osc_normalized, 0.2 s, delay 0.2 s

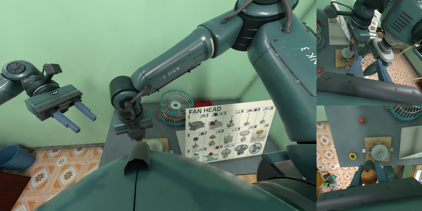R 298 38 1005, 1 0 -100, 11 -99 0, 31. L 308 181 1107, -55 -68 -48, -83 50 24, 42. Base. Head -8 48. Camera 107 -11 1371, 66 -9 -74, -14 -99 0

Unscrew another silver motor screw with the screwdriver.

[0.000, 0.002, 0.000, -0.003, -0.003, 0.355, 1.00, 0.000, 0.000, 0.000, 0.000, 0.000, 0.000, 0.23, 0.000, 0.000, 0.000, 0.000, 0.000]
